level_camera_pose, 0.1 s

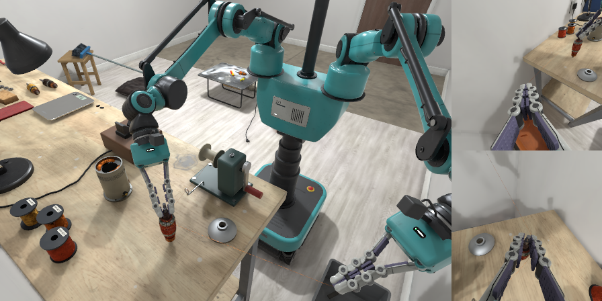R -139 496 401, 29 64 -71, -93 0 -38, 12. L 196 438 203, -79 57 -23, -28 0 96, 0. Camera 1514, 1 63 78, 100 -1 0
R465624350529564429407500462012 L549609301421557477472500596000

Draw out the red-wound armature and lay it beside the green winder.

R465624351529564429407500462000 L553617299421558478472500596000
